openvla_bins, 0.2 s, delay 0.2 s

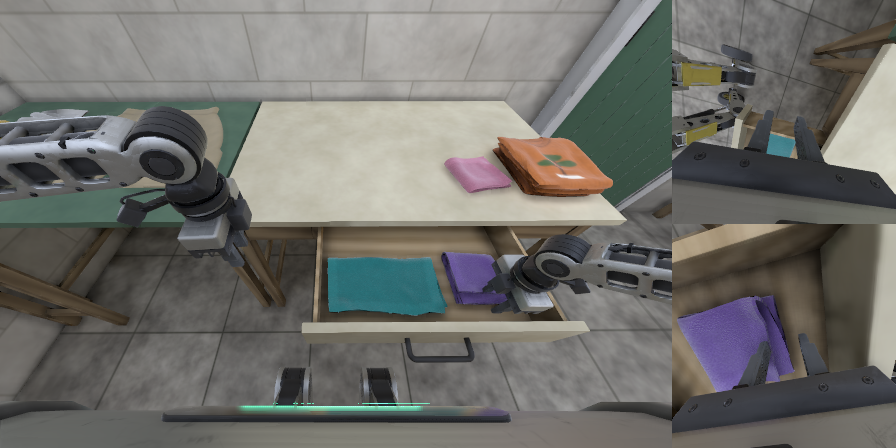R 382 182 543, 0 60 80, 1 80 -60, 41. L -173 48 398, 0 62 79, -8 -78 61, 30. Base. Head 0 52. Camera 1238, 0 -62 -79

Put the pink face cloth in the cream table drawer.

128 115 113 128 128 128 94 128 128 128 128 128 128 70 128 128 128 128 128
